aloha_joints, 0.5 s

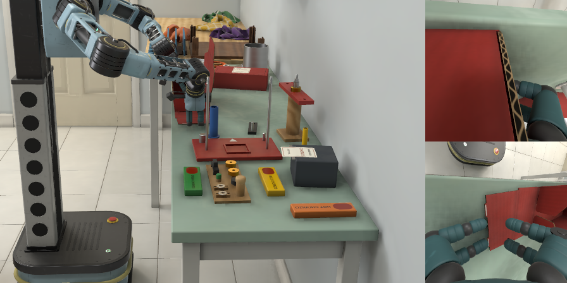R joints 57 64 -77 100 100 -59 -63, 449 -204 16, 1 50 -86, 0 86 50, 24, tips 18 -20 109, 19 20 109, -19 20 109, -19 -20 109. L joints 62 43 -93 118 26 -80 -5, 475 135 10, 56 8 -82, -4 100 7, 3, tips 19 7 108, 19 -13 105, -19 -12 107, -19 8 108. Torso joints 655. Base. Camera 327 -2090 644, 9 93 -35, 100 -9 2
[1.076, 0.753, -1.630, 2.052, 0.446, -1.389, -0.084, 0.03, 0.019, 0.007, 0.108, 0.019, -0.013, 0.105, -0.019, -0.012, 0.107, -0.019, 0.008, 0.108, 0.993, 1.111, -1.344, 1.752, 1.742, -1.034, -1.104, 0.22, 0.018, -0.020, 0.109, 0.019, 0.020, 0.109, -0.019, 0.020, 0.109, -0.019, -0.020, 0.109, 0.655, 0.000, 0.000, 0.000]

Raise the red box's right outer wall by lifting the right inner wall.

[1.054, 0.757, -1.658, 2.052, 0.357, -1.374, -0.048, 0.00, 0.019, 0.000, 0.101, 0.019, -0.004, 0.100, -0.019, 0.000, 0.098, -0.019, -0.005, 0.097, 0.974, 1.064, -1.351, 1.701, 1.732, -1.021, -1.129, 0.22, 0.018, -0.020, 0.108, 0.019, 0.021, 0.108, -0.019, 0.020, 0.108, -0.019, -0.020, 0.108, 0.654, 0.000, 0.000, 0.000]
